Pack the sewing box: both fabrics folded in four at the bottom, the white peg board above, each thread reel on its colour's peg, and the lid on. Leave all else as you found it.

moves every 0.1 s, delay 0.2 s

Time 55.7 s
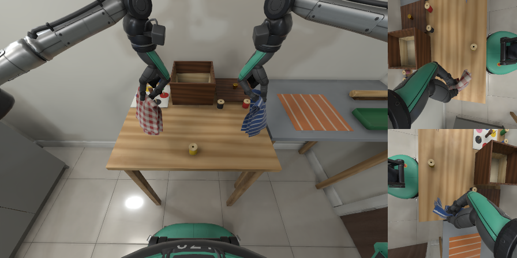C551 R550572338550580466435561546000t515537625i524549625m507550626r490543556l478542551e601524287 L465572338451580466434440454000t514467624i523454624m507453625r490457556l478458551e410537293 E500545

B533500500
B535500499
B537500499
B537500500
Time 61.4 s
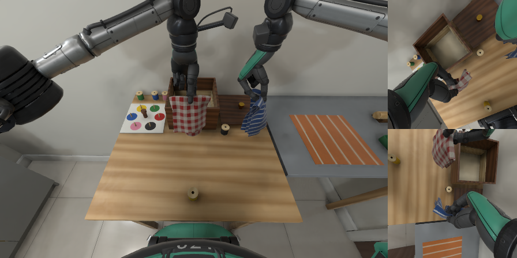C552 R550572337550579465435561545000t515537625i524549625m507550626r490543556l478542551e601524286 L498572336500580440500440420000t514467624i523454624m507453625r490457556l478458551e428537299 E500545

hold
hold
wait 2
L500507513
L500515527
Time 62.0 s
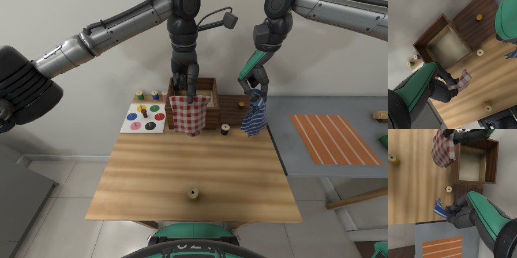C552 R550572337550579465435561545000t515537625i524549625m507550626r490543556l478542551e601524286 L498572336500580440500440420000t514467624i523454624m507453625r490457556l478458551e428537299 E500545

L500521537
L500523541
L500524542
L501524540503501500500
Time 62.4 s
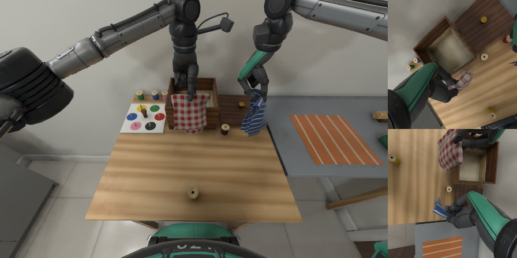C552 R550572337550579465435561545000t515537625i524549625m507550626r490543556l478542551e601524286 L498577345500580439500439420000t514467624i523454624m507453625r490457556l478458551e433538301 E500545

L501523537507501500500
L501522534510500500500
L500521531512500500500
L500520527514500500500
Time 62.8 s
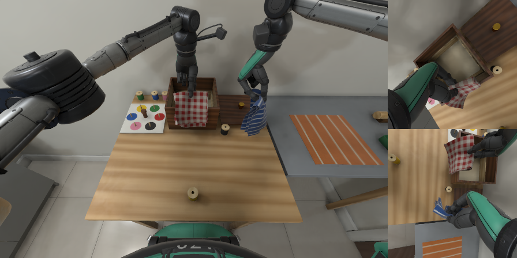C552 R550572337550579465435561545000t515537625i524549625m507550626r490543556l478542551e601524286 L497587362500581442499442419000t514467624i523454624m507453625r490457556l478458551e447539301 E500545

L501518520514500500500e493505499
L501515514514500500500
L501513511514500499500
L500514510513500499500
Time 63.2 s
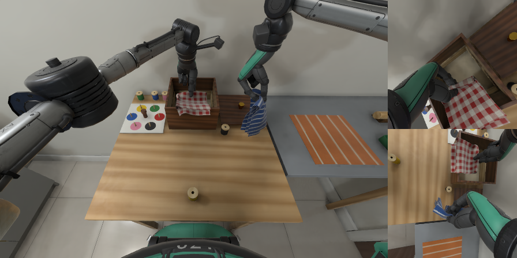C552 R550572337550579465435561545000t515537625i524549625m507550626r490543556l478542551e601524286 L497596373500590456500456410000t514467624i523454624m507453625r490457556l478458551e451541301 E500545

L500513509512500500500
L500513508512500500500
L501513507512500500500
L500514506512500499500
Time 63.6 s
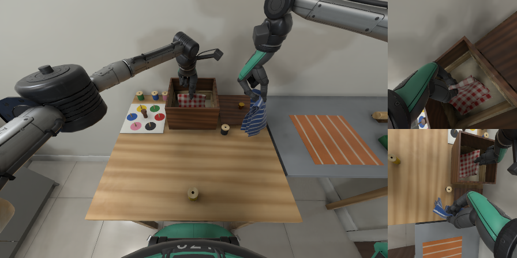C552 R550573338550579465435561545000t515537625i524549625m507550626r490543556l478542551e601524286 L498602378500596473500473404000t514467624i523454624m507453625r490457556l478458551e445544301 E500545

L500514505511500499500
L500515505511500500500
L500516504511500500500
L500518503510500500500
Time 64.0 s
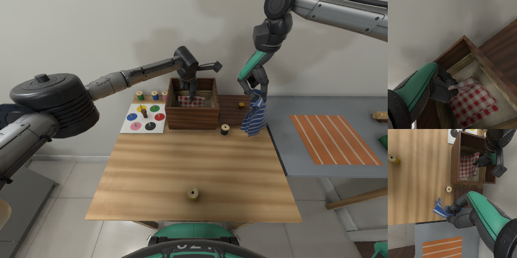C552 R550573338550579465435561545000t515537625i524549625m507550626r490543556l478542551e601524286 L498608382500599489499489401000t514467624i523454624m507453625r490457556l478458551e440548300 E500545

L500517502510500499500
L500517502509500499500
L500510501
L501504500502500500500
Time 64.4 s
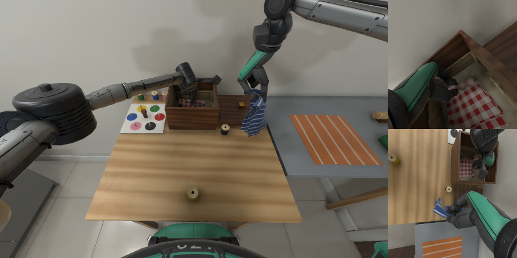C552 R550573338550579465435561545000t515537625i524549625m507550626r490543556l478542551e601524286 L498615384500600504500504400000t514467624i523454624m507453625r490457556l478458551e437552299 E500545

hold
hold
hold
Lt502488497
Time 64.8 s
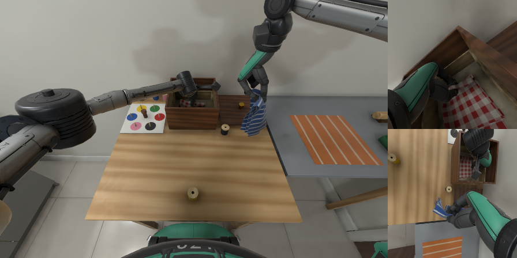C552 R550572338550579465435561545000t515537625i524549625m507550626r490543556l478542551e601524286 L498618385500600509500509400000t514467624i523454624m507453625r490457556l478458551e436554298 E500545

Lt502492498i501498500m499499499r500501502l500501501
Lt502500499i502488502m500489500r500502506l501502505
Lt501504500i502481502m500483500r500501506l500501505
Lt501506501i500482501m500485501r500501504l500501504
Li499492498
Li500496499r500500502l500500502
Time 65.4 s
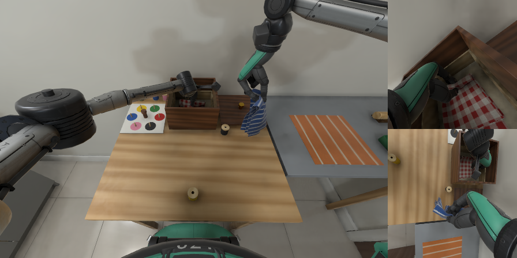C552 R550573338550579465435561545000t515537625i524549625m507550626r490543556l478542551e601524286 L498618385500600509500509400008t515467623i524445627m506443625r490459561l479460555e437554298 E500545

Lr500500502
Ll501500502
Lt500499500m500498500r500500502
L499497500
L499484499499500500500r500501501e496489502
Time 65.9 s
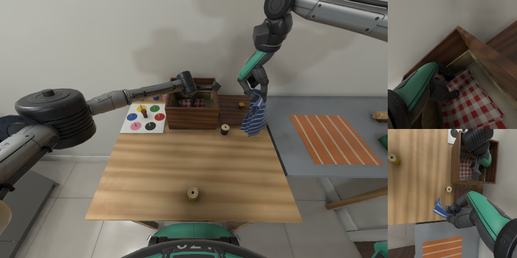C552 R550572338550579465435561545000t515537625i524549625m507550626r490543556l478542551e601524286 L498618385500600509500509400022t515472625i524435625m506435625r490459564l478460558e436554298 E500545

L500470498498500500500
L500458495498500500500m500501500
R498500499500501500500 L499453492497500500500
R490499500500505500500 L500447490495500500500
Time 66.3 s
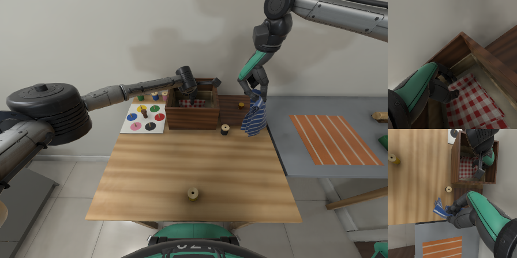C552 R550573338550579465435561545000t515537625i524549625m507550626r490543556l478542551e601524286 L498612384500600508500508400022t515472625i524435626m506433625r490460566l479461559e435550299 E500545

R481499500500510500500 L496448488494500501500e491474502
R473500500500515500500 L480459487e477478497
R468500500500518500500 L462473487497500500500e463487491
R465500501501519500500 L448487488e454496485
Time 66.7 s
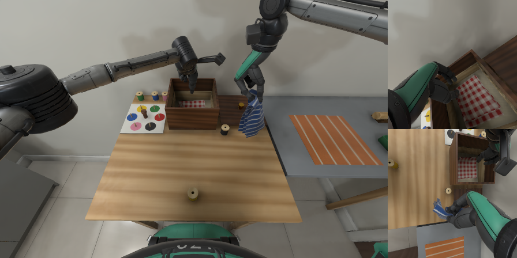C552 R546573338547579462438561550000t515537625i524549625m507550626r490543556l478542551e599524288 L497592380500600503500503400022t515471625i524435626m506435625r490460566l479461559e430542300 E500545

R464500501501518500500 L443496489e453499481
R466499500501518500500 L442501489499499500500e455500478
R467499500500519500500 L442501489e458500475
R467500499500519500500 L442501489e461501473
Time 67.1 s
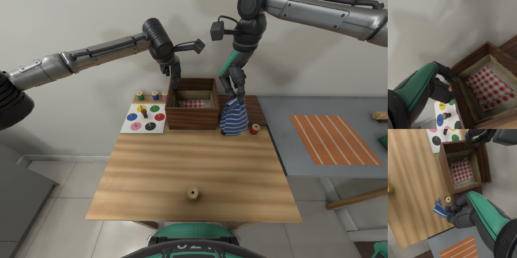C552 R532573337536580451453561564000t515537625i524549625m507550626r490543556l478542551e592523292 L479584375500600501500501400022t515471625i524435626m506435625r490460566l479461559e413538294 E500545

R466500499500519500500 L443500489e463499471
R466500499501519500500 L443500489e467498471
R467499500501519500500 L445500490
R467499500501518500500 L455499492
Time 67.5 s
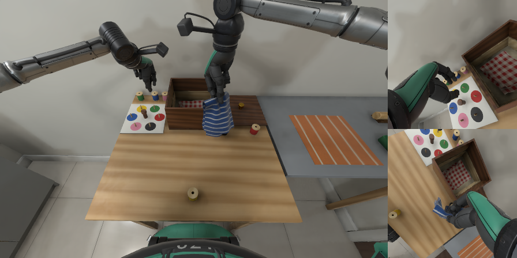C552 R517573337521579443472561574000t515537625i524549625m507550626r490543556l478542551e583522296 L455585370500600501501501400022t515471625i524435626m506435625r490460566l479461559e397538283 E500545

R469500499500517501500 L467500493499499500500
R474500499500514501500 L483500496
R482500500500511500500 L494500499
R491500500500506500500e492495501
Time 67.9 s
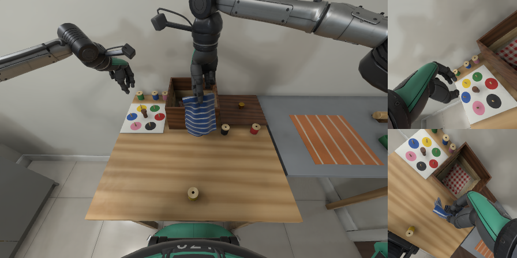C552 R503572336506580440492560579000t515537625i524549625m507550626r490543556l478542551e574522299 L436584367500600500501500400022t515471625i524435626m506435625r490460566l479461559e387538272 E500545

R497500500e497496500
hold
hold
hold
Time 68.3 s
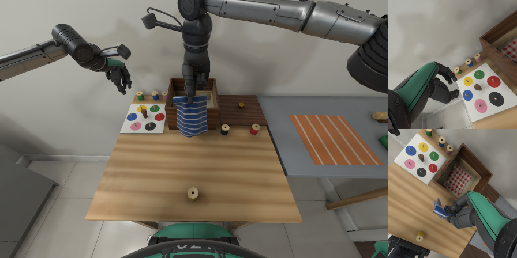C552 R497573336500580439500561580000t515537625i524549625m507550626r490543556l478542551e571521300 L434585366500600500502500400022t515471625i524435626m506435625r490460566l479461559e386538271 E500545

hold
hold
hold
hold
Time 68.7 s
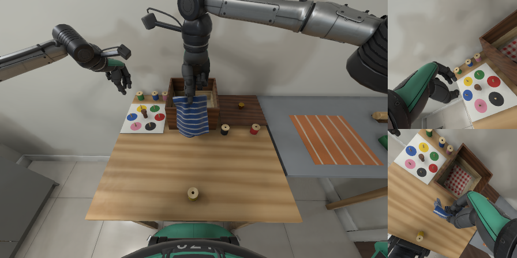C552 R497573336500580440500560580000t515537625i524549625m507550626r490543556l478542551e571521300 L434585366500600500502500400022t515471625i524435626m506435625r490460566l479461559e386538271 E500545

hold
hold
hold
hold
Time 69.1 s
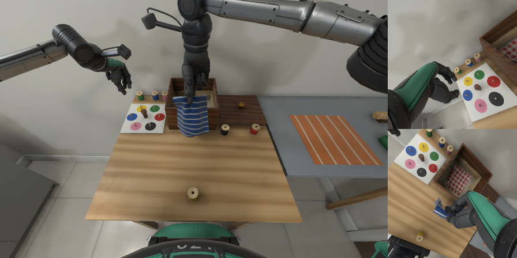C552 R497573336500580440500560580000t515537625i524549625m507550626r490543556l478542551e571521300 L434585366500600500502500400022t515471625i524435626m506435625r490460566l479461559e386538272 E500545

hold
hold
R501507513
R502515527
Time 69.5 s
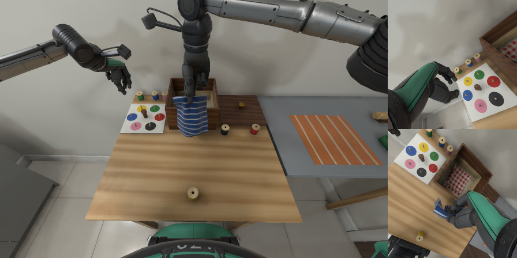C552 R497573336500580440500560580000t515537625i524549625m507550626r490543556l478542551e571521300 L434585366500600500502500400022t515471625i524435626m506435625r490460566l479461559e386538272 E500545

R502522538
R501523541
R501524542501500500500 L500500500
R500523541503500500500
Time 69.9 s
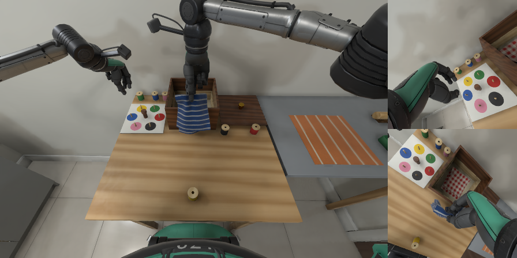C552 R498578346500579439500561579000t515537625i524549625m507550626r490543556l478542551e565525301 L434585366500600500502500400022t515471625i524435626m506435625r490460566l479461559e386538272 E500545

R500523537506500500500
R500522534510500500500
R500522530513500500500
R500520526514500500500
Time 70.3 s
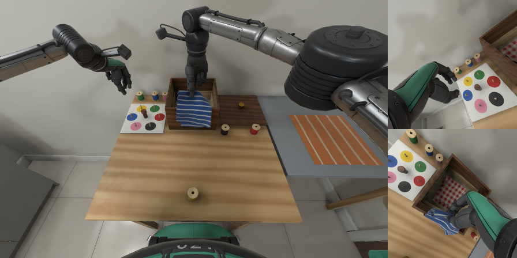C552 R498588362500581441500559581000t515537625i524549625m507550626r490543556l478542551e550532302 L435585366500600500502500400022t515471625i524435626m506435625r490460566l479461559e386538271 E500545

R500518520514501500500
R500515515514501500500
R500514512513500500500
R500513510513500500500
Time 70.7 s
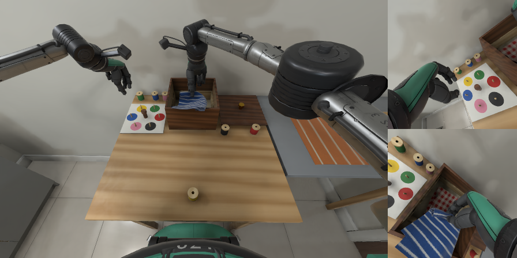C552 R499597373500590456500544590000t515537625i524549625m507550626r490543556l478542551e546536302 L435585366500600500502500400022t515471625i524435626m506435625r490460566l479461559e386538272 E500545

R500512508513500500500
R500512507512500500500
R500512507512500500500
R500512506511500500500
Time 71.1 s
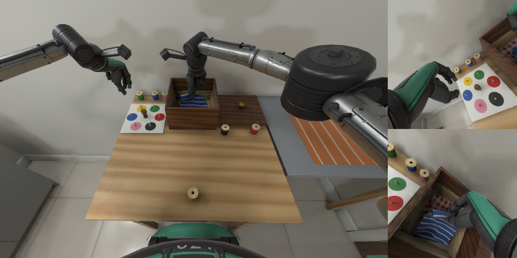C552 R498602379500596473501527596000t515537625i524549625m507550626r490543556l478542551e553537302 L435585366500600500502500400022t515471625i524435626m506435625r490460566l479461559e386538272 E500545

R500511505511500500500
R500512505511500500500
R500513504511500501500
R500514502510500501500
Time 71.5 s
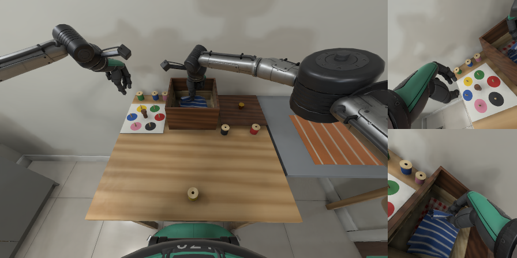C552 R498607382500599489501511599000t515537625i524549625m507550626r490543556l478542551e557538302 L435585366500600500502500400022t515471625i524435626m506435625r490460566l479461559e386538271 E500545

R500514502509500500500
R500512502508500500500
R500507501506500500500
hold
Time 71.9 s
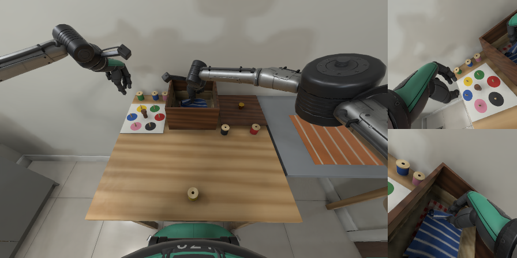C552 R498613384500600503501497600000t515537625i524549625m507550626r490543556l478542551e559541302 L434585366500600500502500400022t515471625i524435626m506435625r490460566l479461559e386538272 E500545

hold
hold
R500500500t501513496i498495498m499495497r500499501l500500501 Lt500505500i500495500m500495500
Rt501504498i500503500m499504499r500498503l501499504 Lt500511500i500489500m500490500
Rt500494500i501511501m499513500r500499505l501498506 Lm500490500
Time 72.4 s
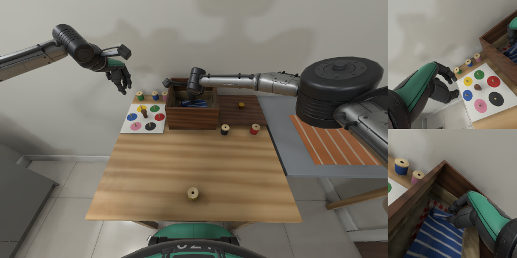C552 R498615385500600509501491600000t515537625i524549625m507550626r490543556l478542551e560542302 L435585366500600500502500400022t515471625i524435626m506435625r490460566l479461559e386538272 E500545

Rt500491499i500513500m499515500r500499505l501498506
Rt500490500i500514500
Ri499508500m500505500r500500502l500499503
Ri499503500r500500502l500500502
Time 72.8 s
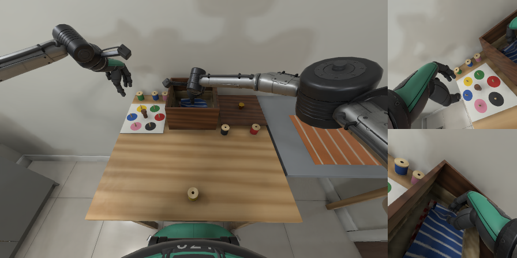C552 R498615385500600509501491600011t515533624i525558625m506561625r490542561l479540556e560542302 L435585366500600500502500400043t515482625i524424626m506424625r490460566l479461559e386538272 E500545

Rr500500502
R500492499r500500502 L501502500
R500479497499500500500 L503505500
R500465495498500500500r500499501e508478501 L505509500
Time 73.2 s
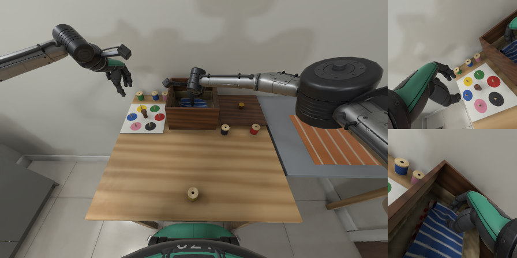C552 R498615385500600509501491600023t515528624i523565625m506566625r490541564l478539559e560542302 L435585366500600500502500400044t515482625i524424626m506423625r490460566l479461559e386538272 E500545

R500456493496500500500r500499501e509473500 L506511500
R501451491495500500500e512473498 L507513499
R502449488495500500500e512474498 L508515499
R512459484496500499500 L509517500500501500500
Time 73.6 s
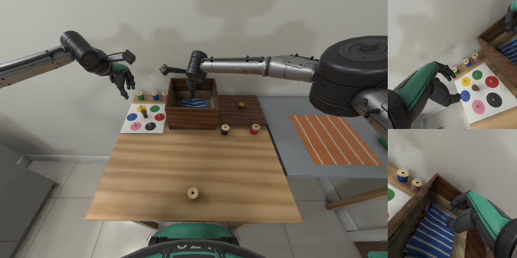C552 R498600382500600505501495600023t515528624i523565625m506566625r490540566l479539560e563534302 L436589367500600500502500400044t515482625i524424626m506423625r490460566l479461559e387539272 E500545

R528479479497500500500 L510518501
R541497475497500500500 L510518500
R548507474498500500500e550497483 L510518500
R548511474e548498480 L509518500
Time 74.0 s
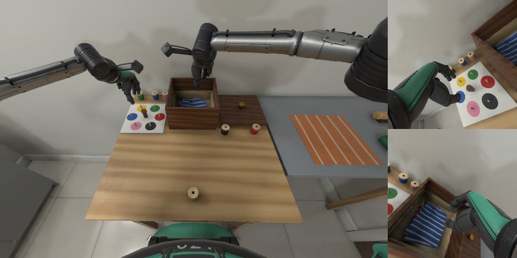C552 R506587375500600501501499600023t515528624i523565625m506566625r490540566l479539560e573525300 L440596367500600500501500400044t515482625i524424626m506423625r490460566l479461559e389541274 E500545

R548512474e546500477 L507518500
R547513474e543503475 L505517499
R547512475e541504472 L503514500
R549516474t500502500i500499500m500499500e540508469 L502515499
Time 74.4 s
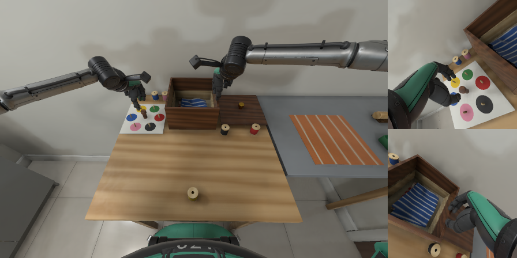C552 R525591365500600501501499600022t516528624i523565625m506566625r490540566l479539560e592525292 L443604367500600499501499400044t515482625i524424626m506423625r490460566l479461559e391544276 E500545

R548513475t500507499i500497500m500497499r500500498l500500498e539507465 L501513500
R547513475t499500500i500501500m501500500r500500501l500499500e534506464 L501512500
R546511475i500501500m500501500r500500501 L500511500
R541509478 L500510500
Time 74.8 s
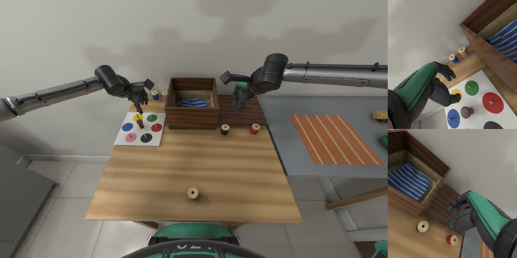C552 R545596354500600500501500600017t516532624i523563625m506564625r490540565l478539559e609527279 L444609367500600500501500400044t515482625i524424626m506423625r490460566l479461559e392546276 E500545

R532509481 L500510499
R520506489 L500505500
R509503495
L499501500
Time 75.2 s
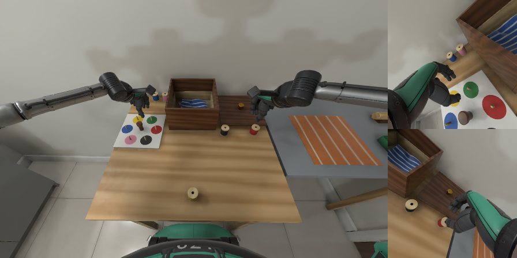C551 R560601347500600500501500600022t515529624i523565625m506565625r490540566l478538559e620530265 L444614367500600500501500400044t515482625i524424626m506423625r490460566l479461559e392548277 E500545

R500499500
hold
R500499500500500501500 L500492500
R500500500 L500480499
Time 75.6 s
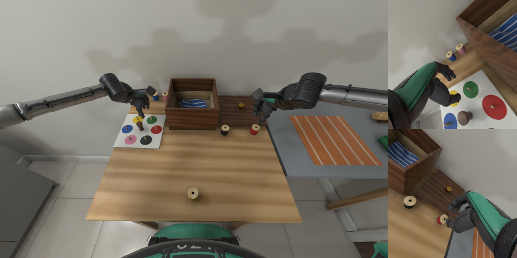C551 R562601346501600500501500600022t515529624i523565625m506566625r490540566l478538559e621531263 L444615367500600500501500400044t515482625i524424626m506423625r490460566l479461559e393549277 E500545

L500474492
L499479480500501500500
L498487471500502500500
L498494465500502500500e482493479
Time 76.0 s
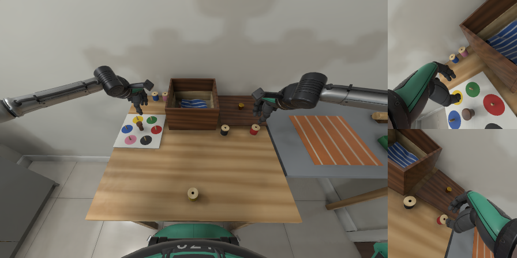C551 R562601346500600500501500600022t515529624i523565625m506566625r490540566l478538559e621531262 L444607365500600500501500400044t515482625i524424626m506423625r490460566l479461559e391546276 E500545

L499504467e485495481
L499514475499501500500
L500520486
L500523494
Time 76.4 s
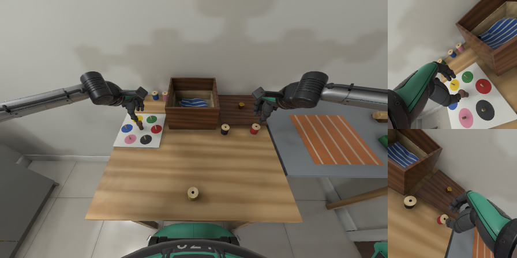C552 R562601346500600500501500600022t515529624i523565625m506566625r490540566l478538559e621531262 L444606352500600501499501400044t515482625i524424626m506423625r490460566l479461559e384543268 E500545

L500518498
L500509499
L500502500
hold
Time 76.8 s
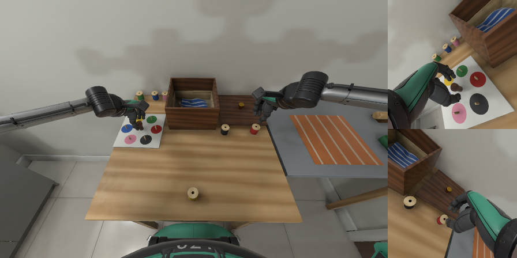C552 R562601346500600500501500600022t515529624i523565625m506566625r490540566l478538559e621531262 L443614349500600500498500400044t515482625i524424626m506423625r490460566l479461559e384546266 E500545

hold
Rt500493500i500507500m500506500 Lt500493500i500506500m500505500
Rt500488500i500512500m500512500
Lt500493500i500506500m500505500
Lt500495500i500506500m500505500
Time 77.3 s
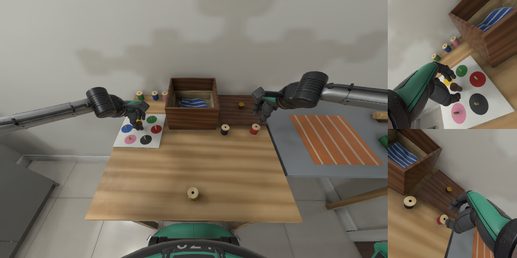C552 R562601346500600500501500600029t515525624i523569625m506569625r490540566l478538559e621531262 L443614349500600500498500400037t515479625i524427626m506426625r490460566l479461559e384546266 E500545

Lt500495500i500506500m500505500
Lt500495500i500506500m500505500
Lt500500499i499506500m500505500
Li499506500m500505500
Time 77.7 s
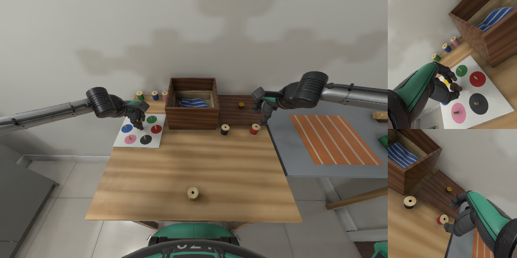C552 R562601346500600500501500600045t515517624i523577625m506577625r490540566l478538559e621531262 L444614349500600500498500400024t515473625i524435626m506433625r490460566l479461559e384546266 E500545

Lt500502500i500506500m500505500
Li500501499m500505500
Lm500505500
Lt500495499i499504499m500501499
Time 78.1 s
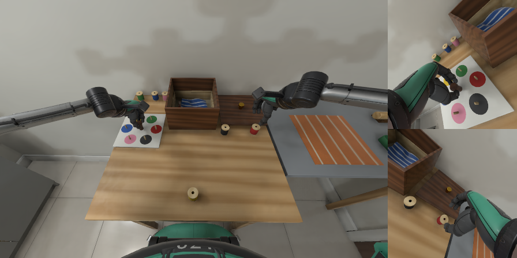C552 R562601346500600500501500600046t515517624i523577625m506577625r490540566l478538559e621531262 L443614349500600500498500400019t515474624i524441626m506438626r490460566l479461559e384546266 E500545

Lt501488497i499508499m500503498r500499498l500500499
Lt501482495i499510498m500506497r500500497l500500497
R502505500 L499492499t501487497i499507498m500505498
R505515501 L496477499r500500497l501500498
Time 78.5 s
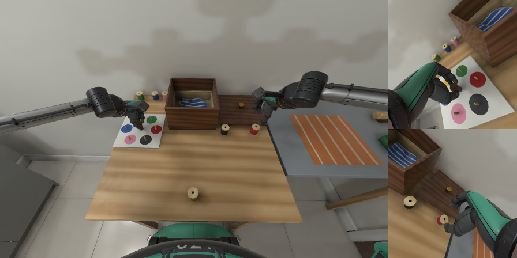C552 R562601346500600500501500600046t515517624i523577625m506577625r490540566l478538559e621531262 L444614349500600500498500400016t515473624i524443626m506440625r490460565l479461558e384546266 E500545

R507524501e499503502 L495462499r500500497l501499498
R506529500 L496452498m499506497l501499498
R504529500 L498445499t502486496i498507497r499500497l500500498
R502526499 L499443499t502484496i498508497m500507497l500500498
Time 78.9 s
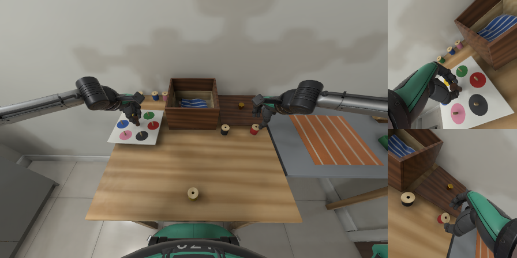C552 R564608346500600500501500600046t515517624i523577625m506577625r490540566l478538559e621532263 L442604349500600500498500400016t515472624i524443626m507439625r491460561l479460555e382544264 E500545

R501516500 L506446503t502483495m500507497r500499497l500500498
R500507500 L519452509r500499498l500499498e510486519
L534464515i498509497
L545477519
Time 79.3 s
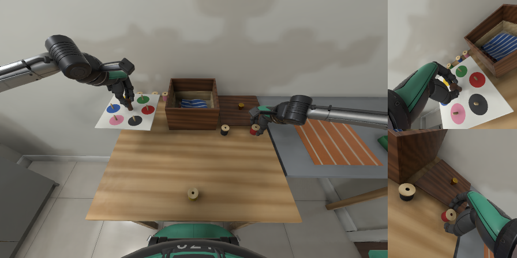C551 R565617346500600500501500600046t515517624i523577625m506577625r490540566l478538559e620535265 L443582349500600500498500400015t515471624i524443626m506440625r490460558l479460552e381538264 E500545

L551488522501500500500r500499499l500499499
L553492523502500499500
L553494522505500498500e536497533
L553495521508500497500r499498499e534498527
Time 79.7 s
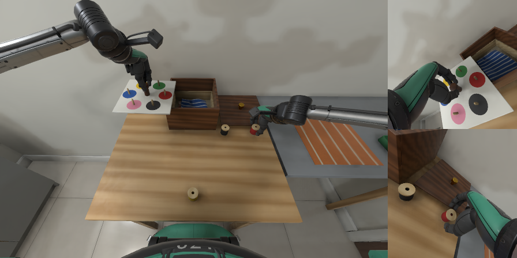C552 R565617346500600500501500600046t515517624i523577625m506577625r490540566l478538559e620535265 L462573357500600500498500400015t515471624i524443626m506440625r490459557l478458551e392535278 E500545

L552496520511499495500e533502523
L552498520512499494500e532505519
L546500518512500494500e528507515
L537500515511501495500e523506511
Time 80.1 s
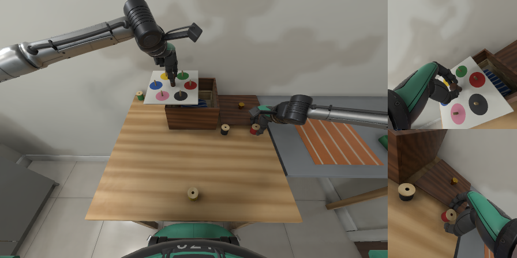C552 R565617346500600500501500600046t515517624i523577625m506577625r490540566l478538559e620535265 L484571367505599511499511401015t515471624i524443626m506440625r490457556l478458551e407534290 E500545

L524501509508500496500
L511500504
hold
hold
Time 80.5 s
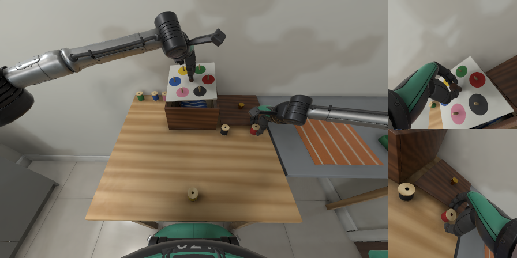C552 R565617346500600500501500600046t515517624i523577625m506577625r490540566l478538559e620535265 L498571373511597523500523403015t515471624i524443626m506440625r490457556l478458551e417536296 E500545

hold
hold
L502503501502501499500
L505507501503501498500
